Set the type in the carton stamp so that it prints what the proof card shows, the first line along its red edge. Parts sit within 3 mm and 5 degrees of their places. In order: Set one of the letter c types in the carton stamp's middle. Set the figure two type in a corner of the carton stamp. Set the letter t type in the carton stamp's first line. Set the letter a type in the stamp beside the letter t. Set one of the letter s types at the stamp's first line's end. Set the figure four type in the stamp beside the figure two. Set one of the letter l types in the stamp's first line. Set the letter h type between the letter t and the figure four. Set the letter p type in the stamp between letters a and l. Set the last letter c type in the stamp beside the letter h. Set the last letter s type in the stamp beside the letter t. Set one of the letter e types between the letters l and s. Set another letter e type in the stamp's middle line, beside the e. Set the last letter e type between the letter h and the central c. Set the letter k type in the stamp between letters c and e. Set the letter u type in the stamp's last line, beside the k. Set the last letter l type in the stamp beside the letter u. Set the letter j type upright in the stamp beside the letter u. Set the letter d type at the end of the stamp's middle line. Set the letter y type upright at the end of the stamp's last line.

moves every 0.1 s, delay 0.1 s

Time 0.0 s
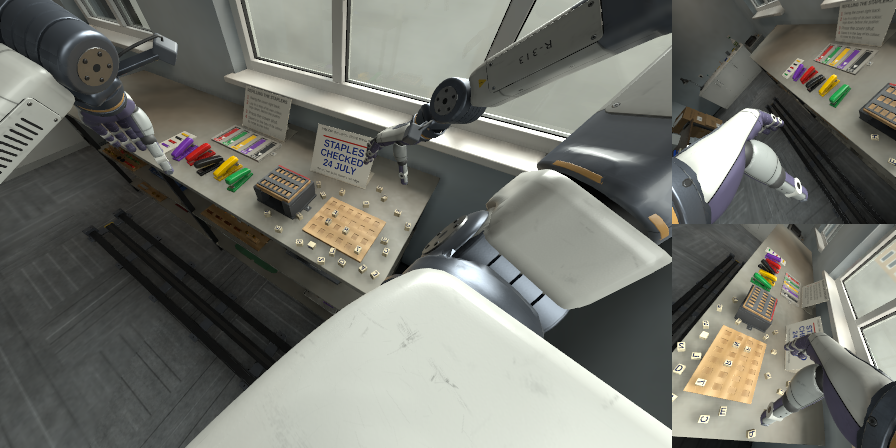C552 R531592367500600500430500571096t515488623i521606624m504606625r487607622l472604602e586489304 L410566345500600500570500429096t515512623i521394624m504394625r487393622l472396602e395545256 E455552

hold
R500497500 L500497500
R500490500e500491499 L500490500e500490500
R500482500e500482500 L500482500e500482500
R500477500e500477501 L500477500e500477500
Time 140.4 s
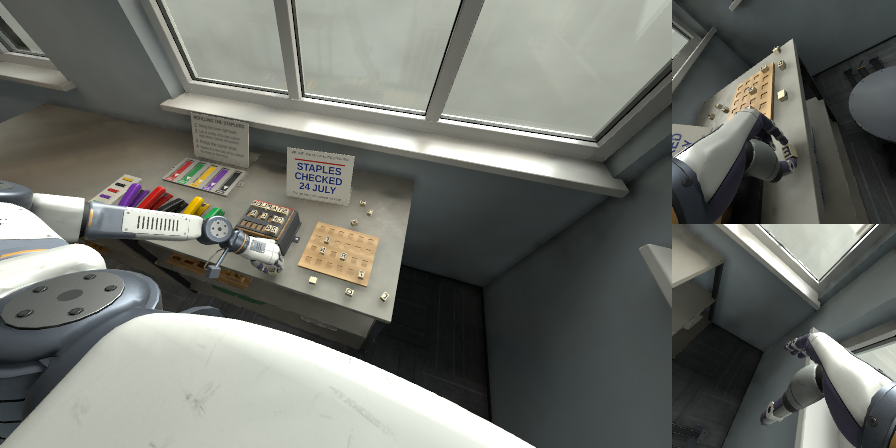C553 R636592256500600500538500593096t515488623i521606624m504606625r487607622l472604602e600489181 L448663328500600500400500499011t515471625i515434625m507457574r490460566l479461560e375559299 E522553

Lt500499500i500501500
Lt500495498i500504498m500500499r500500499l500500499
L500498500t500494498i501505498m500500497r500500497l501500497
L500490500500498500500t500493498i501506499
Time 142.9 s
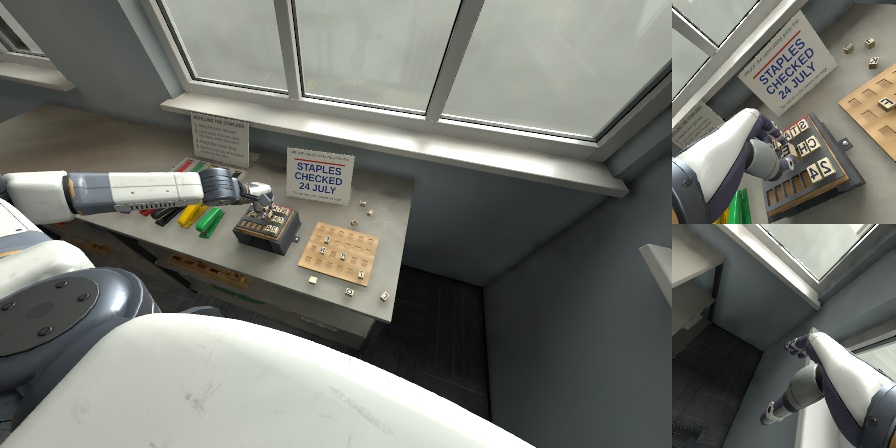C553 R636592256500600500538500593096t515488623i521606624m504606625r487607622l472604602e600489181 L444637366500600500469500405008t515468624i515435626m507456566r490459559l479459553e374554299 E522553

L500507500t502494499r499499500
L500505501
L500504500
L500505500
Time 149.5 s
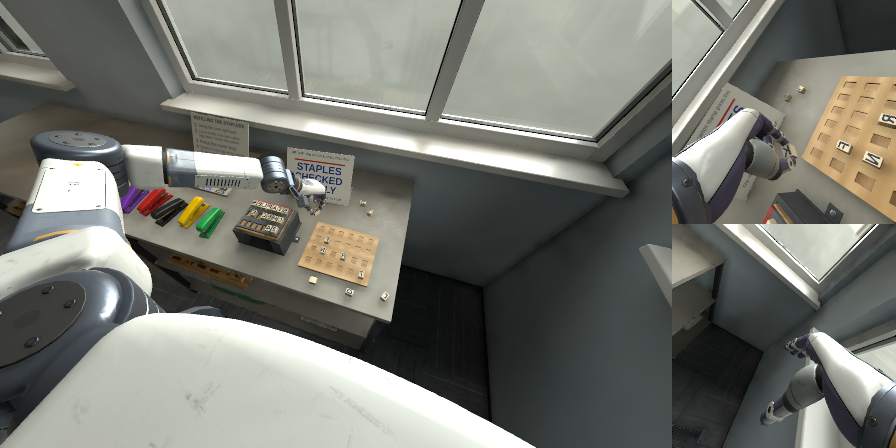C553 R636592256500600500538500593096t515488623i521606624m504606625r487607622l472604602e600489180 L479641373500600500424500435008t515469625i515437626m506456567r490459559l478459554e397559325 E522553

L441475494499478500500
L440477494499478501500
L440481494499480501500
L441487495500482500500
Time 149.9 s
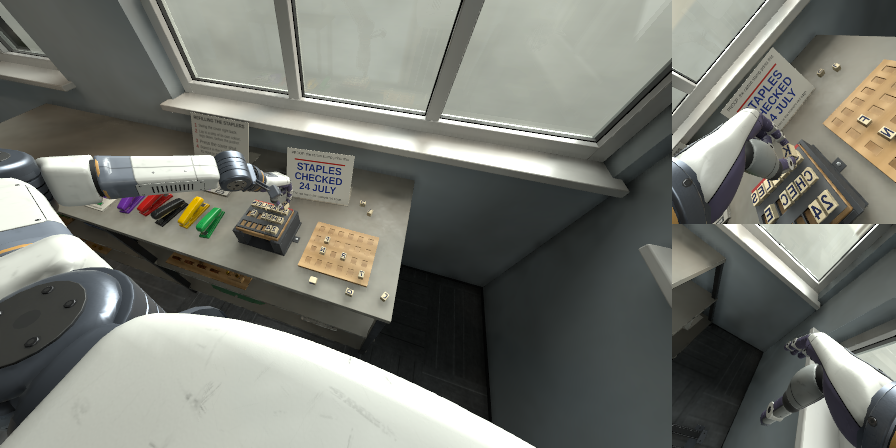C553 R636592257500600500538500593096t515488623i521606624m504606625r487607622l472604602e600489181 L455631371500600500449500414008t515469625i515437626m506456567r490459559l478459554e380555308 E522553

L450501496500485500500
L462514496500489500500
L479520498499493501500
L492519500
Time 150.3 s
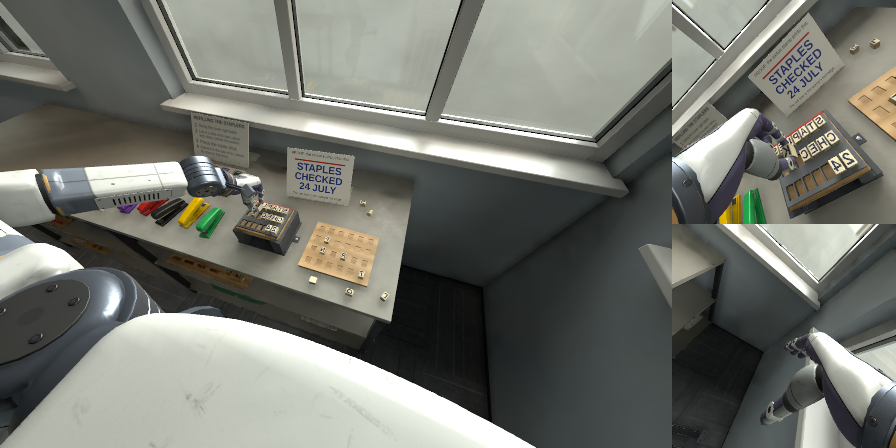C553 R636592257500600500538500593096t515488623i521606624m504606625r487607622l472604602e600489181 L436633369500600500466501406008t515469625i515437626m506456567r490459559l478459554e372552294 E522553

L499512501
L501504500500499500500
hold
hold
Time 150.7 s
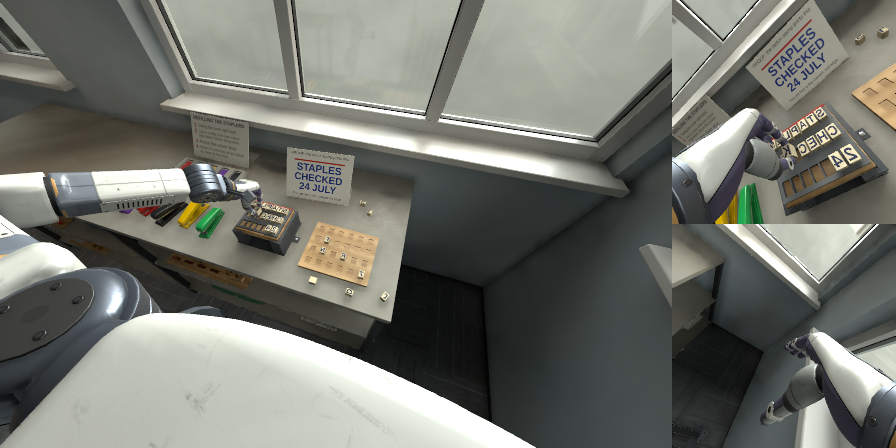C553 R636592256500600500538500593096t515488623i521606624m504606625r487607622l472604602e600489180 L435637369500600500468500405008t515469625i515437626m506456567r490459559l478459554e372553295 E522553

L500505500
L500510500500499500500
L500510500
L500507500
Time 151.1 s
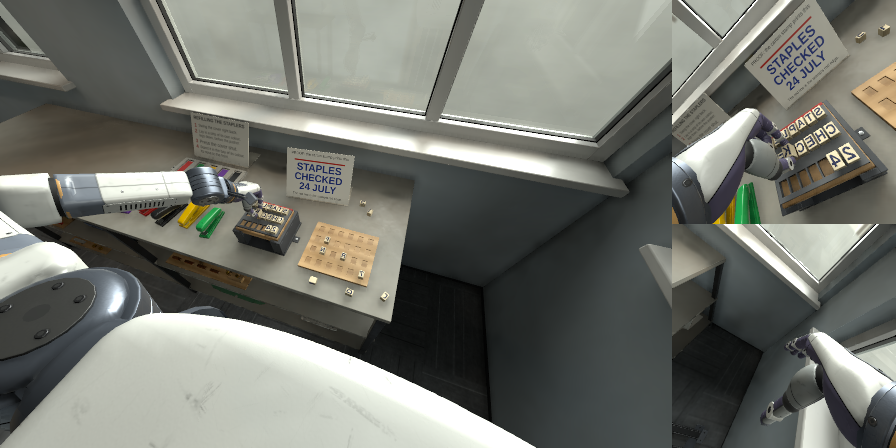C553 R636592256500600500538500593096t515488623i521606624m504606625r487607622l472604602e600489181 L435639369500600500469500405008t515469625i515437626m506456567r490459559l478459554e372553296 E522553

L499505500
L499505500
L500505500
L500505500
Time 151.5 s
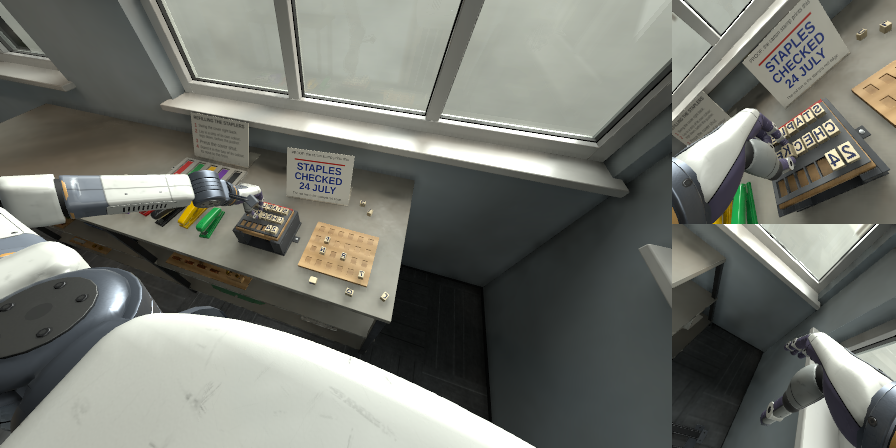C553 R636592257500600500538500593096t515488623i521606624m504606625r487607622l472604602e600489181 L435641369500600500470500405008t515469625i515437626m506456567r490459559l478459554e373554297 E522553

L500503500
hold
hold
Lt501496499i501504499
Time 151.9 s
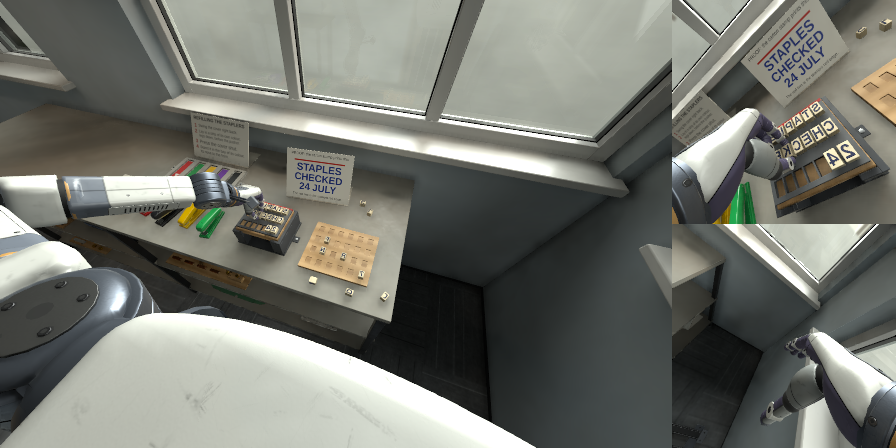C553 R636592257500600500538500593096t515488623i521606624m504606625r487607622l472604602e600489181 L435642369500600500469500405008t515469625i515437626m506456567r490459559l478459554e373554297 E522553

L500500500t500501500i500501500
Lt500502500i500498500
Lt500504500i500496500
Lt500507499i500493499m500500502r500500502l500500501
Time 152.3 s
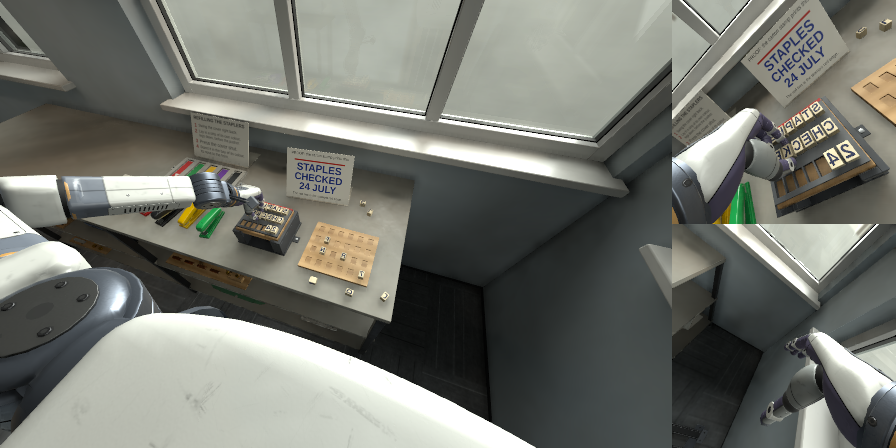C553 R636592256500600500538500593096t515488623i521606624m504606625r487607622l472604602e600489181 L435642369500600500470500405011t515471625i515435626m506456567r490459559l478459554e373554297 E522553

Lt500505499i499493499l500500502
Lt500502500i499497500m500499503l500500503
Li499498500m500500502r500500502l500500502
Lt500499500m500500502l500500502
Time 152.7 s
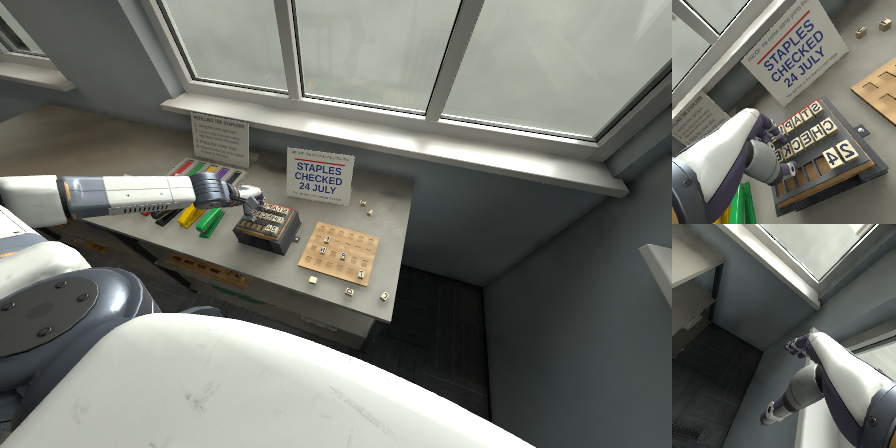C553 R636592257500600500538500593096t515488623i521606624m504606625r487607622l472604602e600489181 L435642369500600500469500405018t515477624i515431625m507455569r490459561l478459556e373554297 E522553

L500499500m500500502r500500502
L500494499m500500502r500500502
L501484499m500500502r500500502l501500501
L512479503501500501500i500501501r500500502
L530480510501500503500i500501500m500500502l500501501
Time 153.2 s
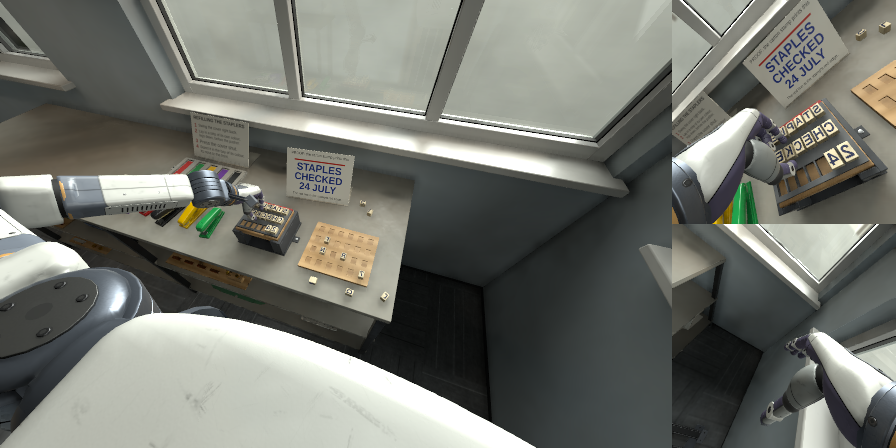C553 R636592256500600500538500593096t515488623i521606624m504606625r487607622l472604602e600489181 L435639369500600500469500405018t515476624i515430625m507456572r490459564l478459558e372553296 E522553

L548488517501500505500r500501501l500501501e523504541
L558497521502499507500m500501501r500501501e537507554
L562504523502499508500e546506558
L562508520502499508500
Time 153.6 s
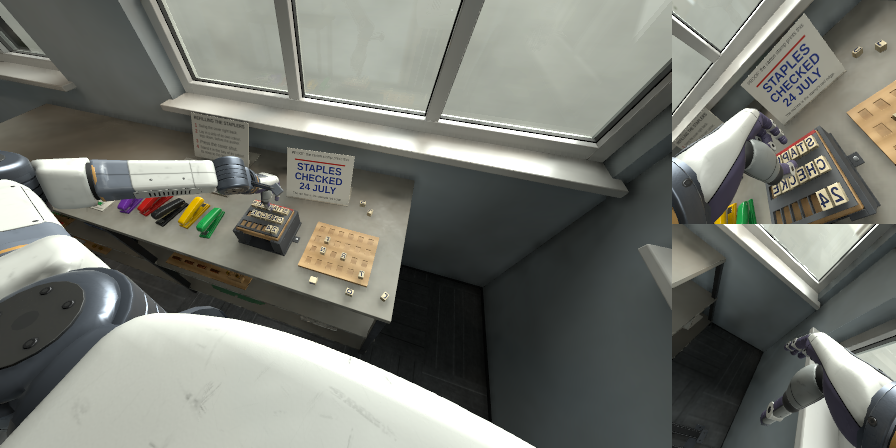C553 R636592257500600500538500593096t515488623i521606624m504606625r487607622l472604602e600489181 L452634375494600502470500405017t515476624i515431625m507456574r490460566l478460559e381555310 E522553

L562508521503499508500
L561509520503499508500
L562510520503500508500
L562511521503500509500e572512532
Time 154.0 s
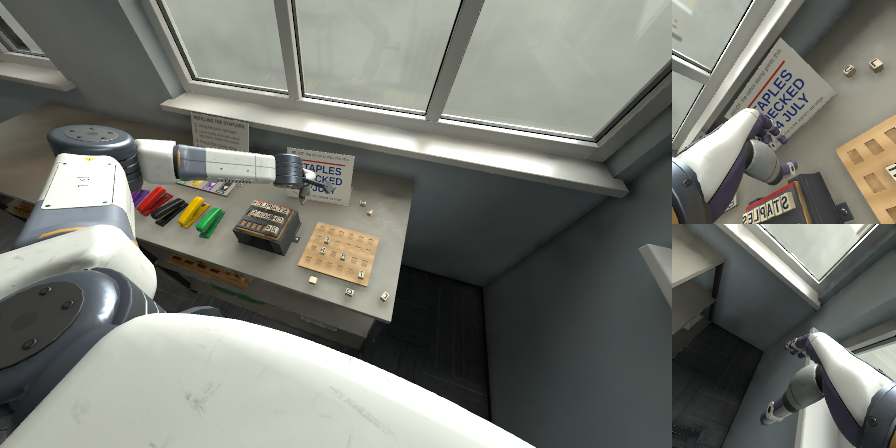C553 R636592257500600500538500593096t515488623i521606624m504606625r487607622l472604602e600488181 L476637383483598505471500404017t515476624i515431625m507457574r490460566l478460559e404560330 E522553

L562511521503500509500e574511525
L561510520503499508500e574511517
L560512520503499507500e574513509
L559515520503500507500e577515502
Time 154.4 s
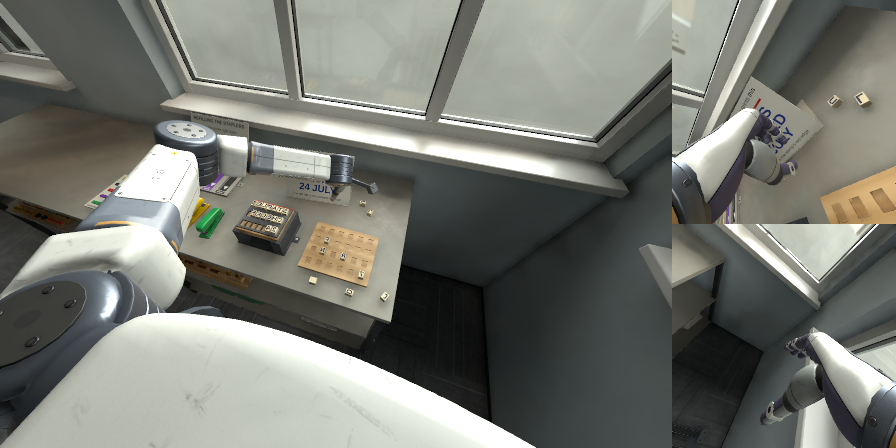C553 R636593256500600500538500593096t515488623i521606624m504606625r487607622l472604602e600488181 L501642392470595508472499404017t515476624i515431625m507457574r490460566l478460559e434565341 E522553

L552519518502500506500e573517495
L543521515502500505500
L528523510
L513521505501500501500
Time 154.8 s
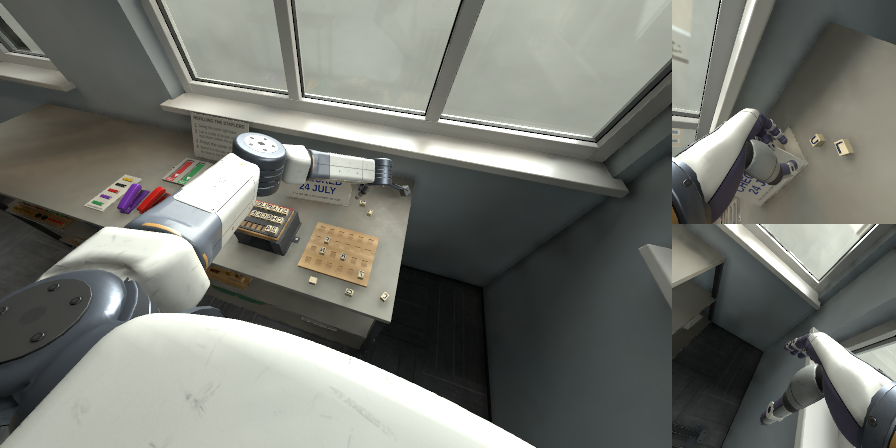C553 R636593256500600500538500593096t515488623i521606624m504606625r487607622l472604602e600489181 L523649399462592510473499404017t515476624i515431625m507457574r490460566l478460559e464571339 E522553

L503515502501500500500
hold
L499502501
hold
